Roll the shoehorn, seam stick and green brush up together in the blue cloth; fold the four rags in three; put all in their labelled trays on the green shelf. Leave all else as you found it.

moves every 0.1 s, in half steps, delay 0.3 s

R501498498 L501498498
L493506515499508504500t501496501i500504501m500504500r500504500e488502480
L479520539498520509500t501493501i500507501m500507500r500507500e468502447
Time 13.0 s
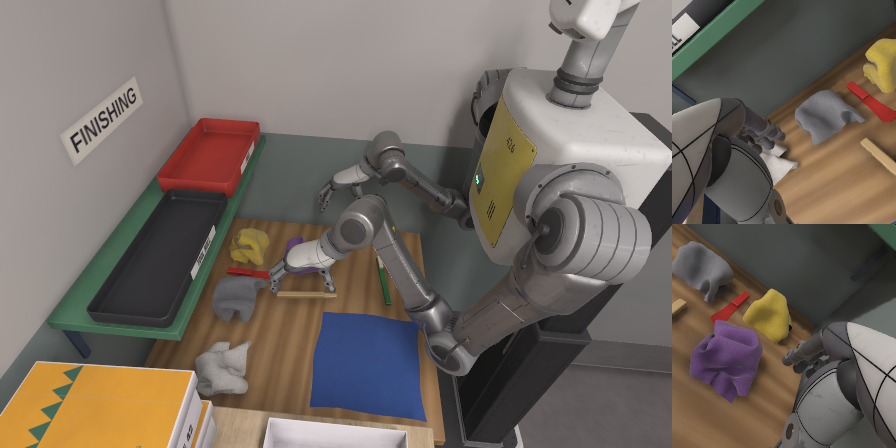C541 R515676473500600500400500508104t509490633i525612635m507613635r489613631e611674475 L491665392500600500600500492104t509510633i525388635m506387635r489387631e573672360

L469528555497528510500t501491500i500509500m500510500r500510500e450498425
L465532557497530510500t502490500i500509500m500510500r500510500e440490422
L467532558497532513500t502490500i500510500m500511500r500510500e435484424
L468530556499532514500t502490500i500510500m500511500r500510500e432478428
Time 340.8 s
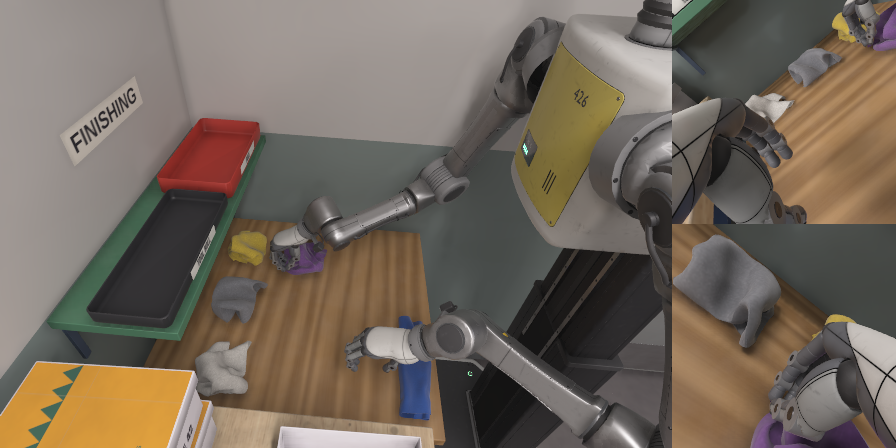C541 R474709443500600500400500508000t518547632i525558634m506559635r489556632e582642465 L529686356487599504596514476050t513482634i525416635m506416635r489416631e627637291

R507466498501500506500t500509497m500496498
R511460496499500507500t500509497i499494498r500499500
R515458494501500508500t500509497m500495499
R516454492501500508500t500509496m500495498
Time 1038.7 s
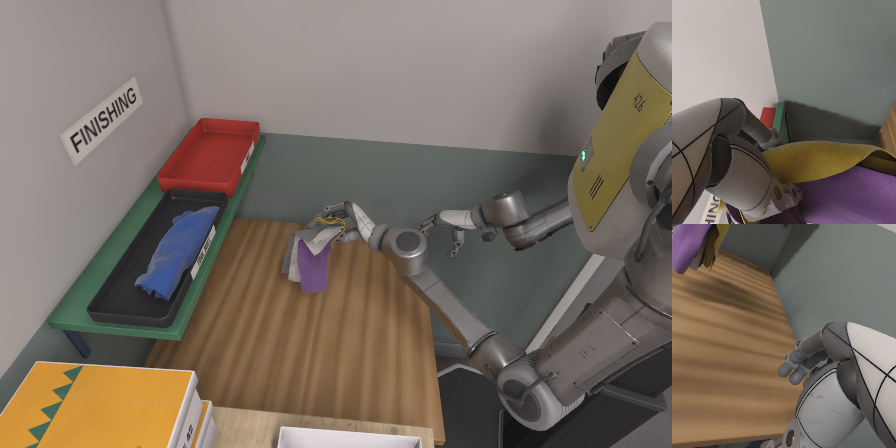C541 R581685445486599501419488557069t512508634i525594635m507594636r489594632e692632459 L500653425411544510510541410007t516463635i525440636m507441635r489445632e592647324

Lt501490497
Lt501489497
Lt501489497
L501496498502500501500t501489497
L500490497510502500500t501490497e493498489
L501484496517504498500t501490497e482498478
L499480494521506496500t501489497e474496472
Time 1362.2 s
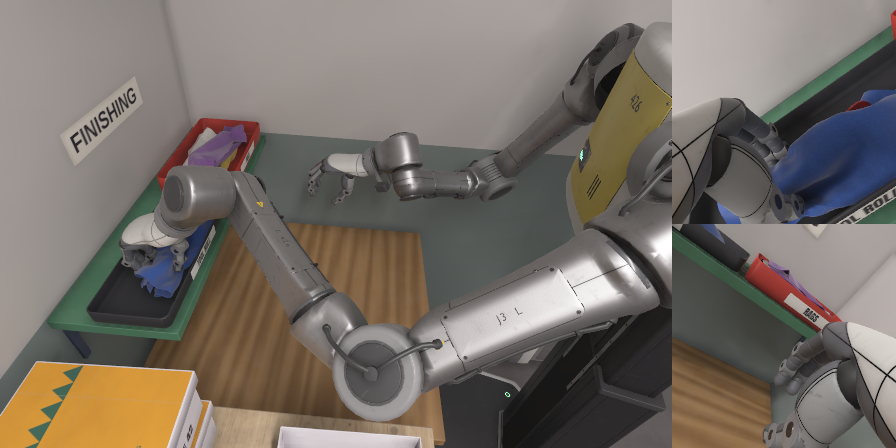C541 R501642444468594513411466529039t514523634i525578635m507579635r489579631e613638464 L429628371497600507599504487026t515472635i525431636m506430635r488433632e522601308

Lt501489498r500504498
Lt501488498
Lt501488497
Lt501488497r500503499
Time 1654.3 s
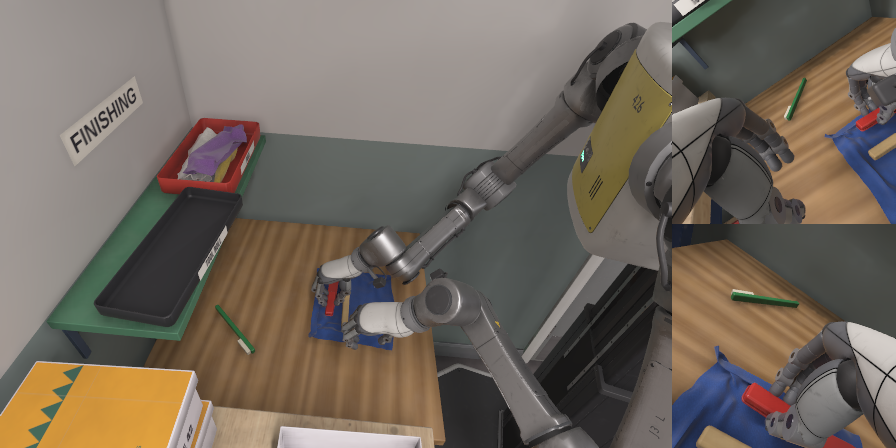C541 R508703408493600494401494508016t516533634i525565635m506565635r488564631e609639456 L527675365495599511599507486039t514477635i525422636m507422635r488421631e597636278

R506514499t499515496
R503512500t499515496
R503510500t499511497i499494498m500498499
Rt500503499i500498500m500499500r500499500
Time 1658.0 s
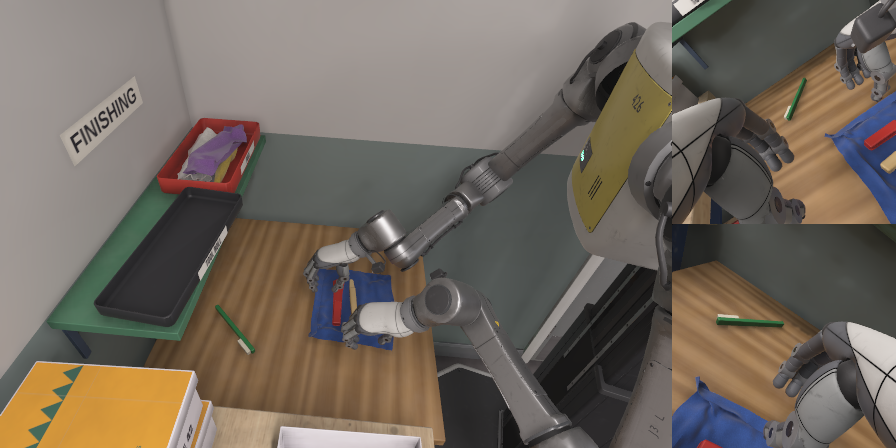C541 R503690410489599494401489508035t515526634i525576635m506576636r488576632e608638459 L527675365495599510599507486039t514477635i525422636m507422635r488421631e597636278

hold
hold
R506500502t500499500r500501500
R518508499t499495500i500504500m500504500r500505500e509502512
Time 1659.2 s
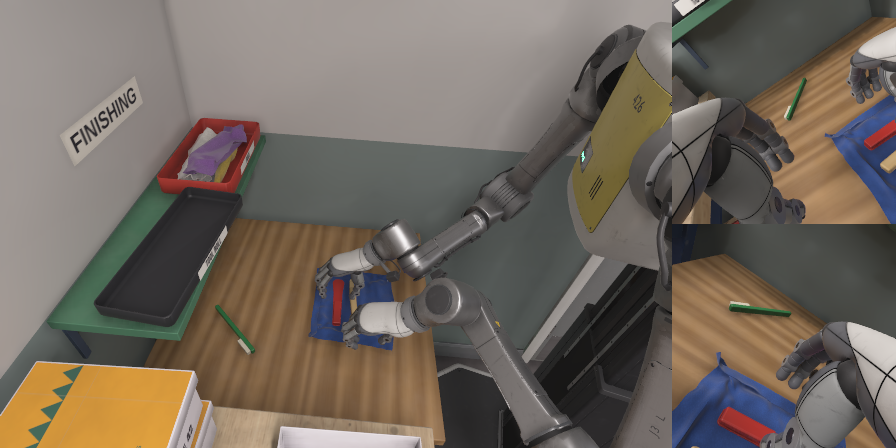C541 R512695408489599494401489508058t513514634i525588635m506588636r488589632e620644451 L527675365495599511599507486039t514477635i525422636m507422635r488421631e597636278

R515522497t500499500i500501500m500501500
R511524496t500498500i500502500m500502500r500502500
R508526496i500502500
R508528496
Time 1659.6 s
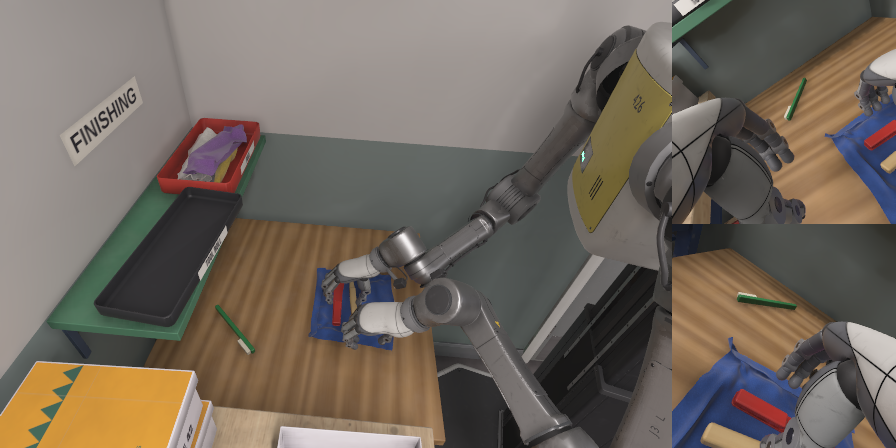C541 R516700408489599494401489508059t512513634i525588635m506588636r488589632e625645450 L527675365495599511599507486039t514477635i525422636m507422635r488421631e597636278

R507528498t500499500
R505520497
R502514497
R500506500
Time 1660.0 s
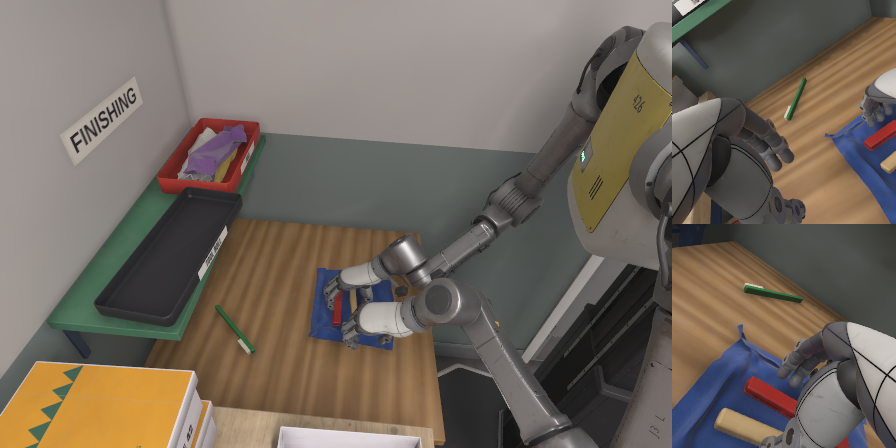C541 R518706407489599494401489508062t512512634i525590635m506590636r488591632e626645447 L527675365495599511599507486039t514477635i525422636m507422635r488421631e597636278

R496500502
R490498503
R486498502
R482498504
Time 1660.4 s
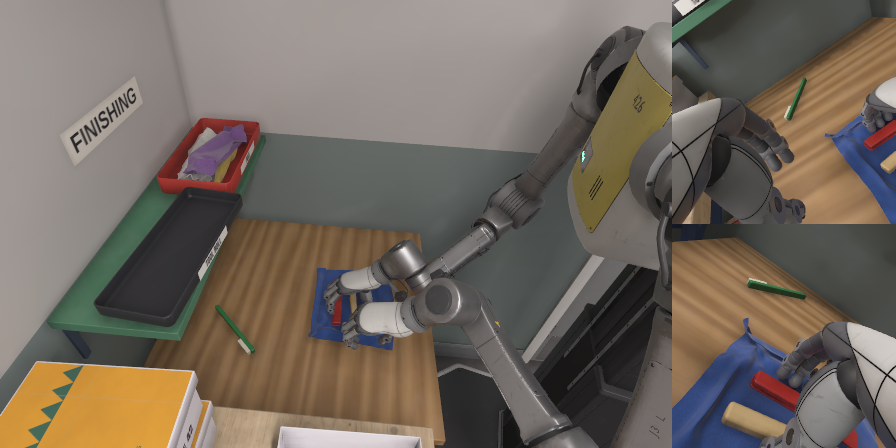C541 R518710406489599494401489508063t512511634i525590635m506590636r488591632e626645446 L527675365495599511599507486039t514477635i525422636m507422635r488421631e597636278

R480498502
R483498502
R486498502
R489496501e481496505
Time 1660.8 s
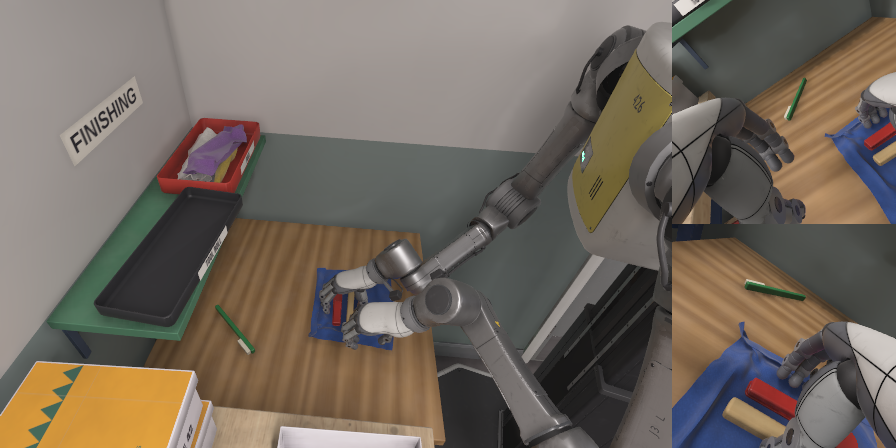C541 R514710407489599494401489508063t512511634i525590635m506590636r488591632e623645445 L527675365495599511599507486039t514477635i525422636m507422635r488421631e597636278

R493496502t500502500i500498500m500499500r500498500
R498494503t500505500i500497500
R503486502t501510500i499495500m500497500
R509478502t500501500i499500500m500499500
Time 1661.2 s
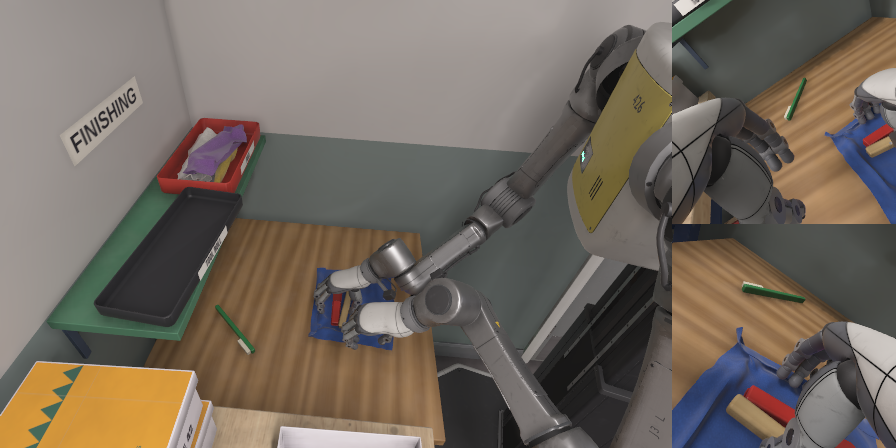C541 R511709406489599494401489508063t512511634i525590635m506590636r488591632e619644445 L527675365495599511599507486039t514477635i525422636m507422635r488421631e597637278

R510472503t500497500i500502500
R510470503
R511470506t500502500i501498500m500498500r500498500
R511474509500506500500t500501500i500499500m500499500r500495500
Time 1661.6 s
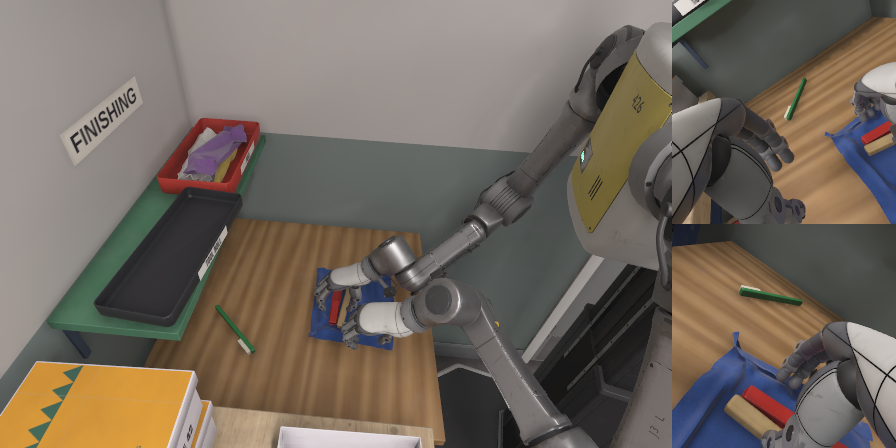C541 R512706407489599494401489508055t513516634i524587635m506588636r488589632e620644447 L527675365495599511599507486039t514477635i525422636m507422635r488421631e597637278

R510476513500512500500t500506500i500497500m500498500
R511476519499514502500t500501500m500498500r500499500
R510476526499514502500t500501500i500499500m500499500r500499500
R513476536500514500500t500506499i500496499m500497499e507498526
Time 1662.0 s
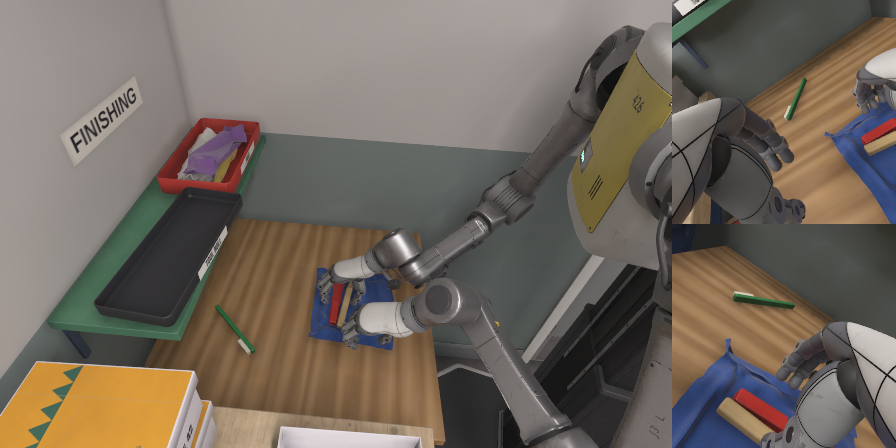C541 R513701408488599494401489511056t513515634i525587635m506587636r488586632e622644448 L527675365495599511599507486039t514477635i525422636m507422635r488421631e597637278

R513476541502514501500t500501500i500499500m500498500e502494542
R512478550502514501500t500503500i500498500m500498500e506494541
R513478554500514500500t500498500i500500501
R515478558500512500500
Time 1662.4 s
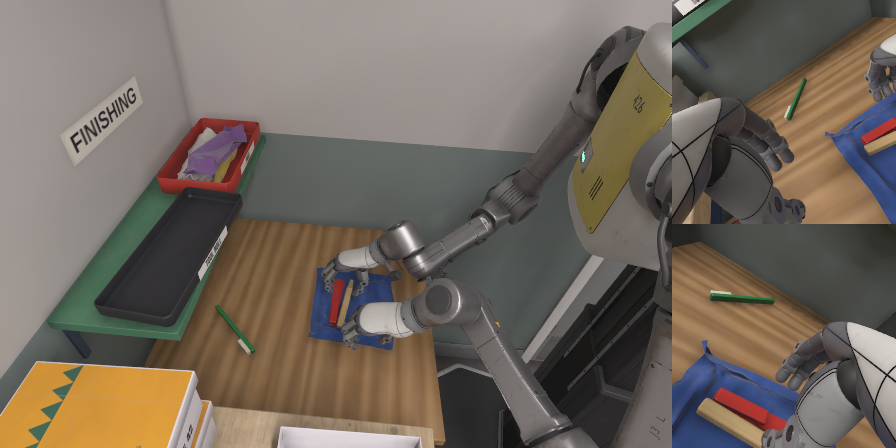C541 R515696414487599495403488521048t514520634i525584635m506585635r488584632e625645450 L527675365495599511599507486039t514477635i525422636m507422635r488421631e597637278

R515478565499512502500e527500514
R514478570500514503500
R516480574502514501500
R516480579502514501500
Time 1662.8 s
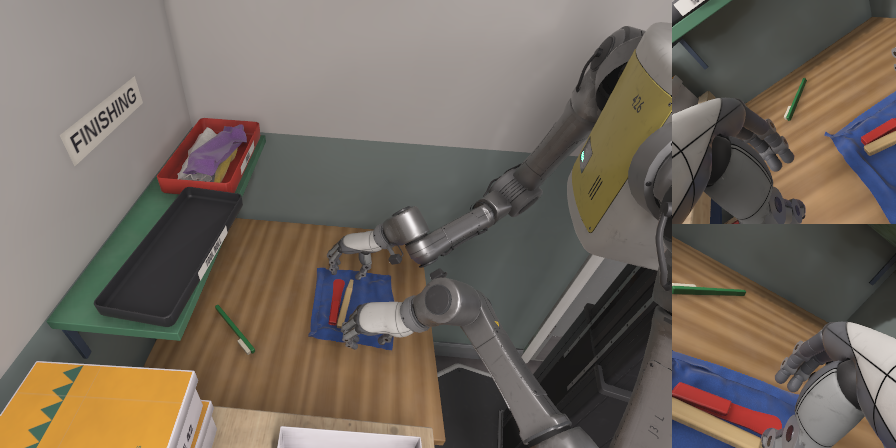C541 R517692424486599496405488529049t513519634i525584636m506583635r488584632e628644457 L527675365495599511599507486039t514477635i525422636m507422635r488421631e597637278

R515480578500514500500
R510486549
R505494517
R502498501
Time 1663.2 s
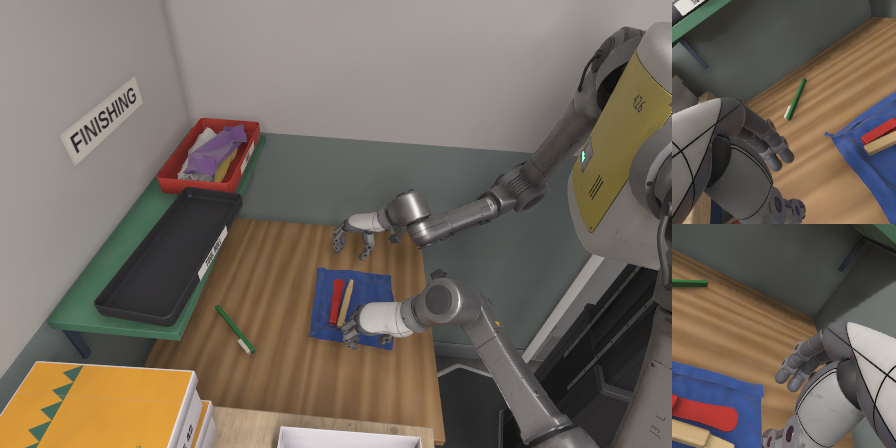C541 R520688440485599498409487538049t513518634i525584636m506583635r488584632e634644461 L527675365495599511599507486039t514477635i525422636m507422635r488421631e597636278

hold
hold
hold
hold
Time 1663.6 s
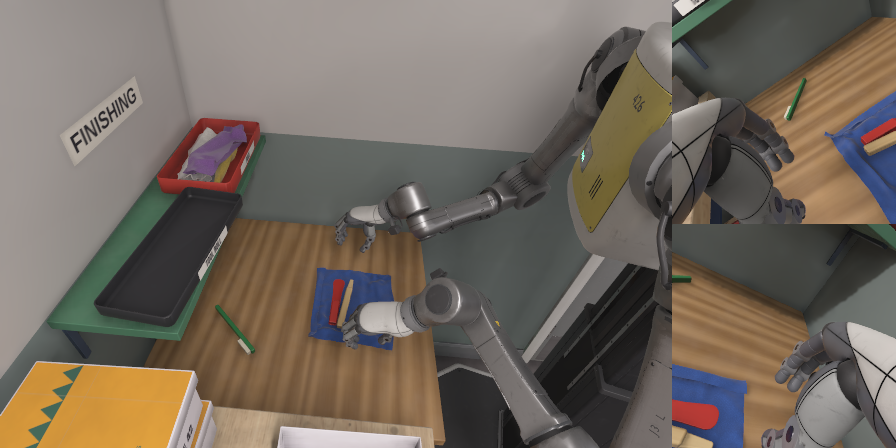C541 R521686446485599498410487542049t513518634i525584636m506583635r488584632e636643463 L527675365495599510599507486039t514477635i525422636m507422635r488421631e597636278

R501500498
hold
hold
hold
R499512479500494500500t499497500i500503499m500503500r500503500 L502498501500498500500t500502500i500498500m500498500r500498500
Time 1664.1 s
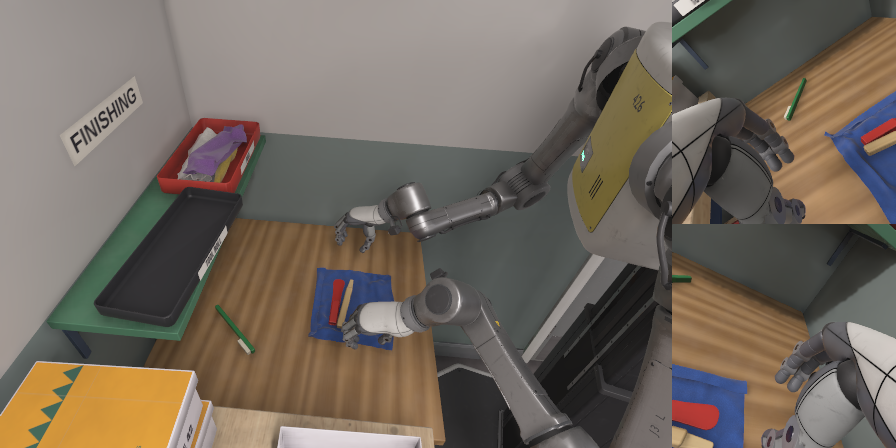C541 R521686446485599498410487542049t513518634i525584636m506583635r488584632e636643463 L527675365495599510599507486039t514477635i525422636m507422635r488421631e597636278

R497526459500488500500t499493500i500507499m500507500r500507500e488502493 Lt499505500i500495500m500495500r500495500
R496530451498486499500e485502493 L499498502500496500500
R494530452498486499500i500504500e485502490 L499500502499496502500
R495530458498486499500e485500490 L499500504499496502500
R496528463498486499500 L498498506
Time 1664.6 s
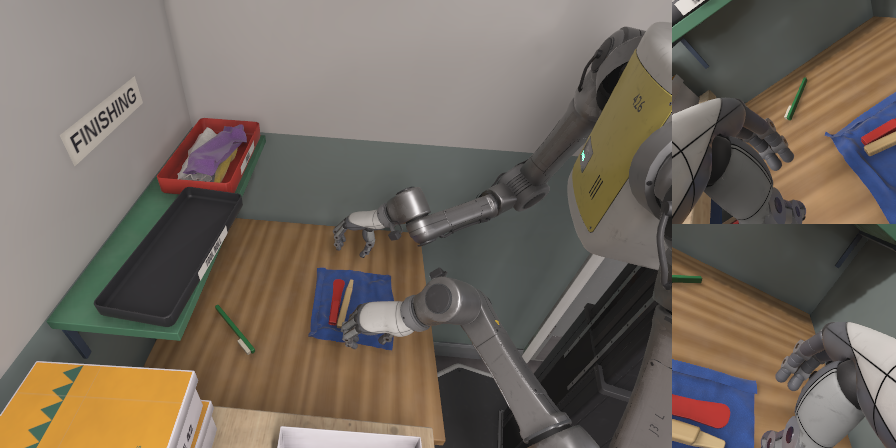C541 R521688443485599498409487539052t513517634i525585635m506585635r488586632e635644462 L527675365495599510599507486041t514478635i525420636m507420635r488420631e597637279

R497528472498486499500 L495498506500496500500
R497528478498486499500t500499500m500501500r500501500 L495500506
R498528486498490499500i500501500 L494498508499496502500
R499526489500494500500t500499500m500501500 L494498508499496502500
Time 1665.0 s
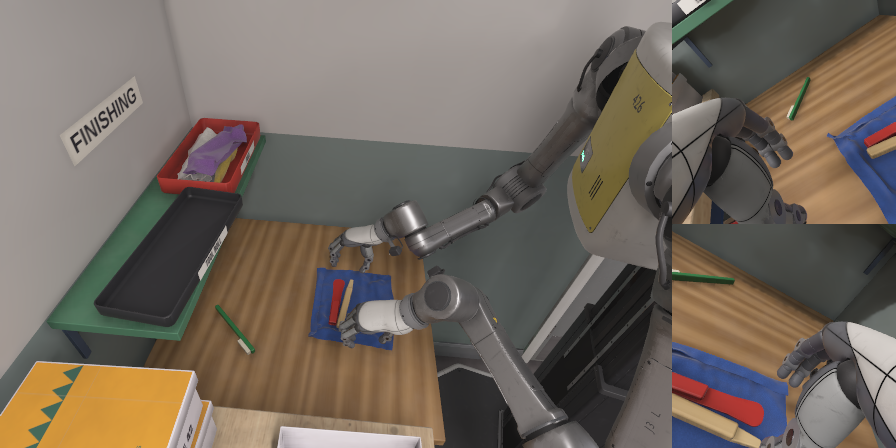C541 R519696433487599496405489529063t512512634i525591635m506590635r488591632e632644460 L526675366494599510599507489049t513481635i525417636m507417635r488416631e597638281

R500528490 L493498509499496502500
R499528492499498502500 L491498508
R501528493499498502500 L490498510500496500500
R499524494500498500500 L490498510502496501500
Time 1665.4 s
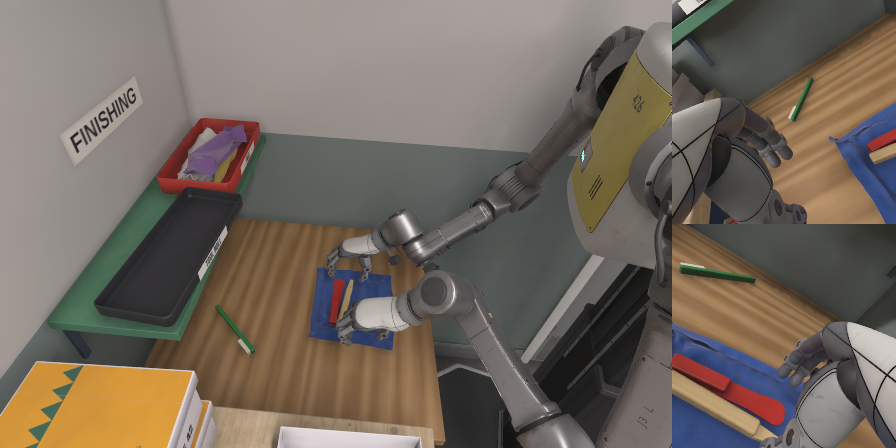C541 R518702429488599494403490522064t512511634i525591635m506591635r488592632e630644459 L525675367493599509599507492049t513481635i525417636m507417635r488416631e596639284

R500516497500498500500 L489498511500496503500
R498510499500498500500 L486498512499496502500e482504516
R496504499 L482500514497492500500e477506525
R493500499 L474502517497490500500
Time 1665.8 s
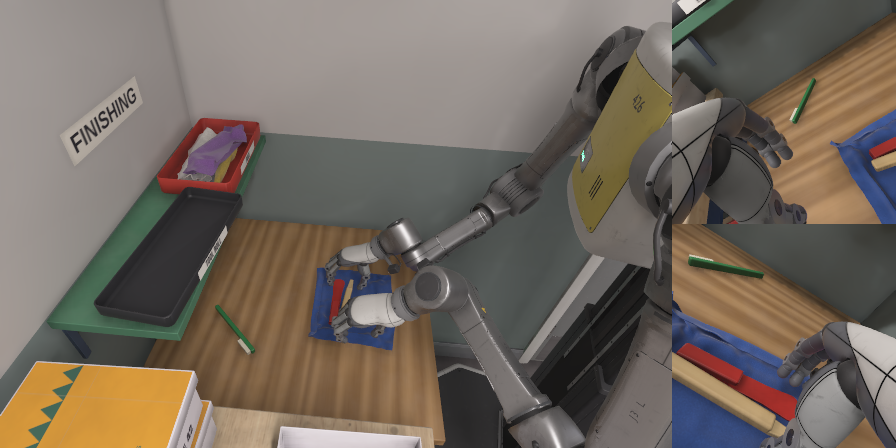C541 R518707427488599494403489520065t512511634i525592635m506591635r488592632e629644457 L522675369493599509600508494049t513481635i525417636m507417635r488416631e594640287

R489498501 L463502521499488502500
R486498502 L455504525499488502500
R486498502 L448508528498488503500
R489498501 L442510528496488502500e455504551
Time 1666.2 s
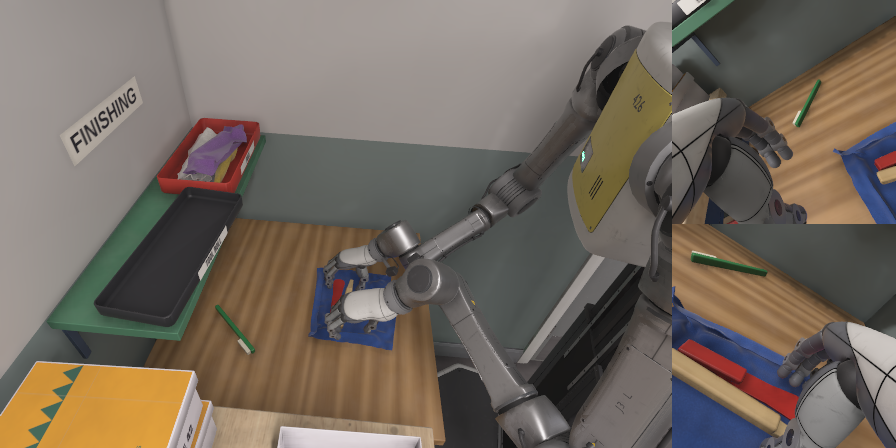C541 R517710427488599494402490519065t512511634i525592635m506591635r488592632e628644456 L518675372492599507600508499049t513481635i525417636m507417635r488416631e591642292

R492498501 L441510523496488502500e453500547
R494496501t500502500i500498500m500498500r500498500 L440510519499488502500e455498544
R500492500t500504500m500499500 L440514514499488502500t500503500i500497500m500497500r500497500e461496540
R506486502500502500500t500509500i500495500m500498500 L439518510499488502500e459494539
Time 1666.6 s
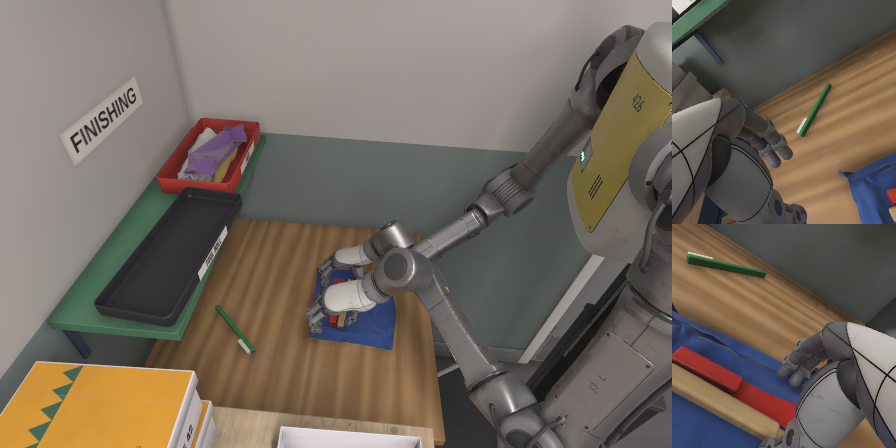C541 R514710427488599494402490519065t512511634i525592635m506591635r488592632e625644456 L508677377490599505599509507049t513481635i525417636m507417635r488416631e583643303

R512480501t500501500i500499500m500499500 L435524508500488503500e460492537
R513474503500504500500m500499500 L433530511502488501500e459490539
R512470504i500501500 L434534509502488501500e458488541
R511468506500504500500t500502500i500498500m500498500r500498500e506498515 L435534508502488501500
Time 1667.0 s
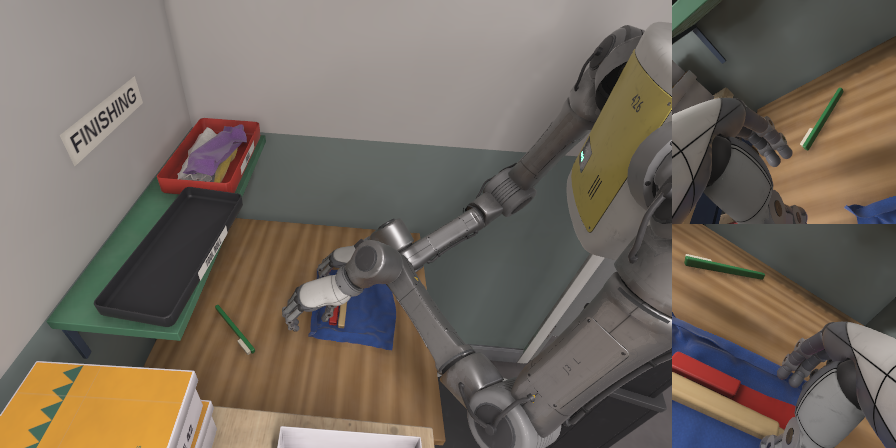C541 R513708428488599494402490520059t513515634i525589635m506590635r488590632e624644456 L493681380490599502598510517053t513483635i525415636m507414635r488414631e574642311

R507470511502506501500t501504500i500495500m500495500r500495500 L439534506499488502500
R506472515500510503500t500501500i500499500m500499500r500495500 L443532504499490502500
R504472521499512502500t500505500i500498500m500499500 L449530503502492501500
R505470527500512500500t500501500m500498500 L453528498
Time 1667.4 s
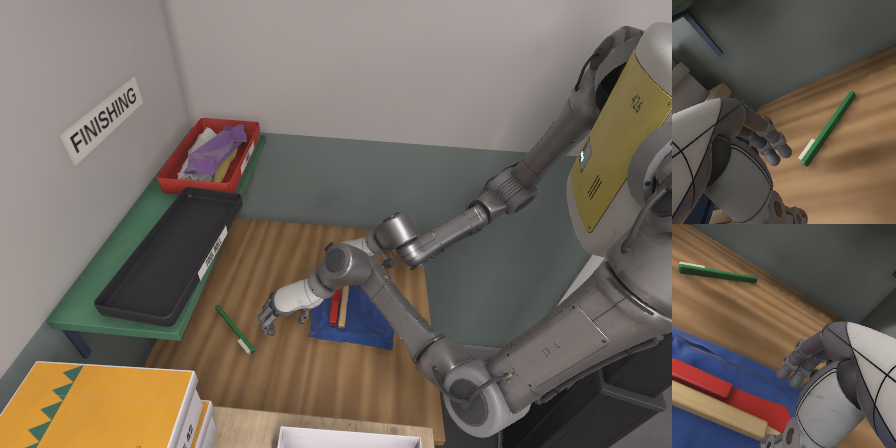C541 R515703428488599494403490522059t513513634i525589635m506589635r488590632e627644458 L481687382490599502597510524054t513484635i525414636m507414635r488413631e566640320

R504470534502512501500t500501500m500499500 L457526497502498501500
R505470539502510501500t500506500i500495500m500497500 L458526495502498501500
R504468547502510501500t500501500i500499500m500499500 L462526493503498500500
R506468551502512501500t500499500 L465524490
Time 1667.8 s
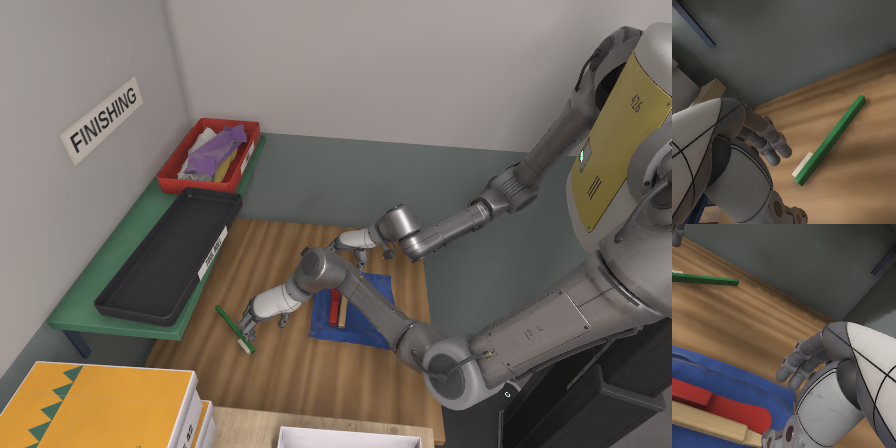C541 R515698432487599495405489529052t513518634i525586635m506586635r488585632e629644459 L468694383490599501595510531054t513484635i525414636m507414635r488413631e559637327

R505468555502512501500e505492527 L469524488502498501500
R505468552502512501500 L471520488502498501500
R503478535 L483512492502498501500
hold
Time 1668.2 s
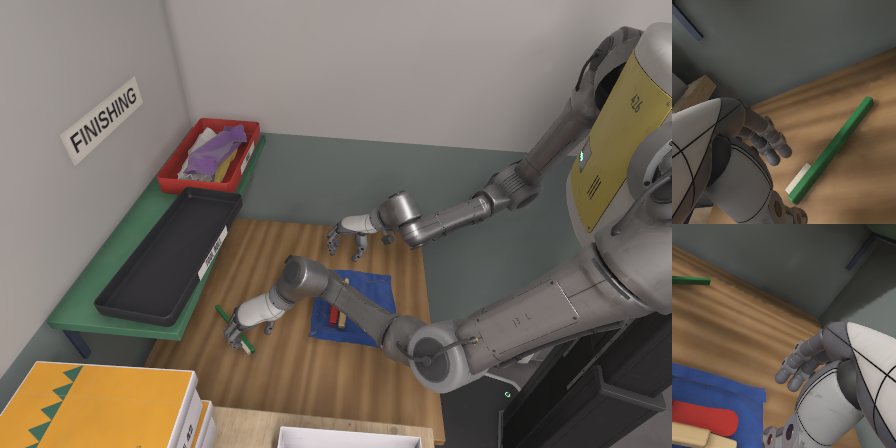C541 R516691443485599497408487537048t514520634i525583635m506584635r488585632e631643462 L458701382490600502594508532054t513484635i525414636m507414635r488413631e553633332

R503498500 L502498497
hold
hold
hold
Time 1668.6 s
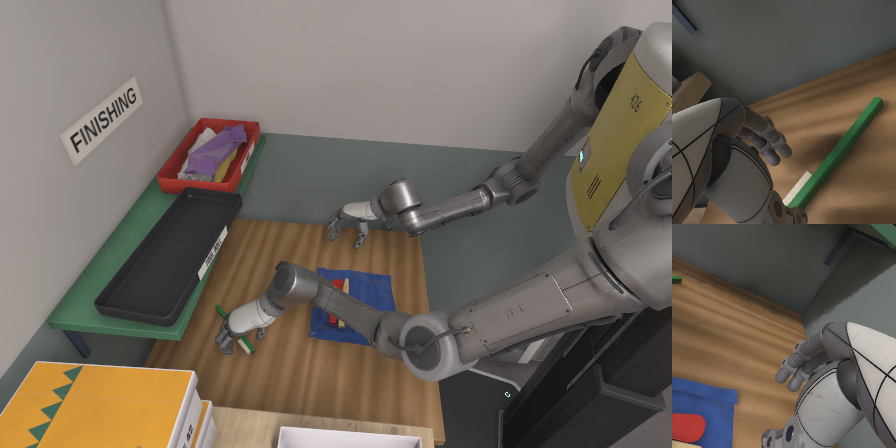C541 R516686450485599498410487542049t513518634i525584635m506584635r488585632e632642466 L454705380490599503594508534054t513484635i525414636m507414635r488413631e550631334

L502498501
hold
hold
hold
L499506502501492498500t501496500i500504500m500504500r500503500
